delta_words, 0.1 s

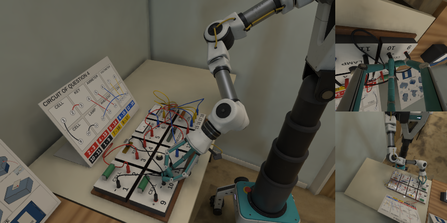R -12 629 488, -67 71 -22, -41 -60 -69, 11, tips 0 0 196, 12 9 197, 18 -10 178. Base. Camera 711, 0 60 80, 100 0 0

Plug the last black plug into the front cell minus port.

R right 1 down 9 tipaway 0 close 11t500503500i490492495m499500500
